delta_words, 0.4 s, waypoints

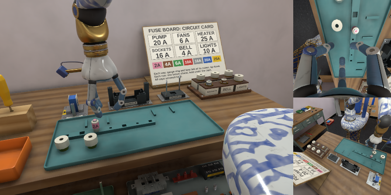R -128 255 486, 1 100 -2, 30 1 95, 47, tips 0 -32 147, 27 16 147, -27 16 146. Base. Camera 371, -2 43 90, 100 4 0

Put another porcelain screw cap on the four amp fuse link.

R left 46 down 29 near 28 ccw 23 tipleft 1 close 1t500500500i500500500m500501500 B500500500
